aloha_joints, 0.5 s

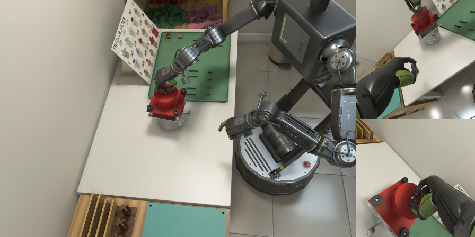R joints 55 16 -42 86 12 -95 51, 617 -148 970, 5 -6 -100, 95 -31 7, 0, tips 18 35 106, 21 53 108, 7 45 63, -10 43 56, -22 42 51. L joints 36 50 -37 123 55 -76 17, 439 173 944, 0 0 -100, -82 57 0, 0, tips 33 -78 95, 29 -109 122, 5 -40 64, -10 -38 58, -22 -37 55. Torso joints 446. Base. Camera 823 773 2087, -15 -55 -82, -92 38 -9
[0.634, 0.869, -0.652, 2.143, 0.955, -1.327, 0.300, 0.00, 0.033, -0.078, 0.095, 0.029, -0.109, 0.122, 0.005, -0.040, 0.064, -0.010, -0.038, 0.058, -0.022, -0.037, 0.055, 0.951, 0.285, -0.738, 1.500, 0.204, -1.666, 0.896, 0.00, 0.018, 0.035, 0.106, 0.021, 0.053, 0.108, 0.007, 0.045, 0.063, -0.010, 0.043, 0.056, -0.022, 0.042, 0.051, 0.446, 0.000, 0.000, 0.000]

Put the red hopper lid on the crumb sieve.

[0.634, 0.869, -0.652, 2.143, 0.955, -1.328, 0.300, 0.00, 0.033, -0.078, 0.095, 0.029, -0.109, 0.121, 0.005, -0.040, 0.064, -0.010, -0.038, 0.058, -0.022, -0.038, 0.055, 0.948, 0.285, -0.739, 1.499, 0.204, -1.664, 0.897, 0.15, 0.017, 0.024, 0.107, 0.019, 0.067, 0.108, 0.007, 0.044, 0.068, -0.010, 0.043, 0.059, -0.021, 0.040, 0.053, 0.446, 0.000, 0.000, 0.000]
